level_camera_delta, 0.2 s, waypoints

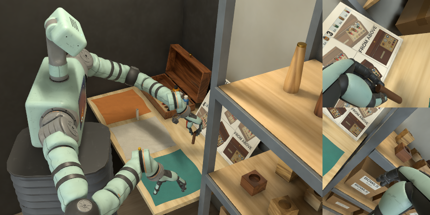R 33 1016 893, 0 100 0, 97 0 23, 81, tips 13 -10 103, 18 89 104, 3 90 105. L 159 1092 1301, 0 100 0, -100 0 -3, 4, tips 12 -29 104, 18 -49 106, 4 -42 103. Base. Camera 1218, 0 59 81, 100 0 0

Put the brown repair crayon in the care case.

R500500500t500500500i500500500m500500500 L493477517500499501496t503490497i499510497m500500500 B500500500
